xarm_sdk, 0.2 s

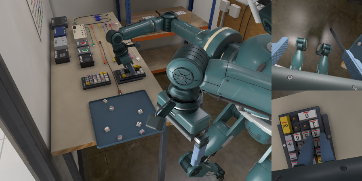R 276 -526 843, -33 9 -94, 25 97 1, 14. L 479 41 1047, 0 0 -100, 0 -100 0, 110. Base. Camera 714 264 1465, -38 -67 -64, -85 53 -4
right.set_servo_cartesian([275.5, -526.1, 842.5, 179.5, -20.2, 165.9])
right.set_gripper_position(106)
left.set_servo_cartesian([479.1, 41.2, 1047.2, -180.0, 0.0, 0.1])
left.set_gripper_position(850)
base.move(0.0, 0.0, 0.0)

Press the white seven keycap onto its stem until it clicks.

right.set_servo_cartesian([275.5, -526.1, 830.5, 179.5, -20.1, 165.8])
right.set_gripper_position(45)
base.move(-0.1, 0.0, 0.0)
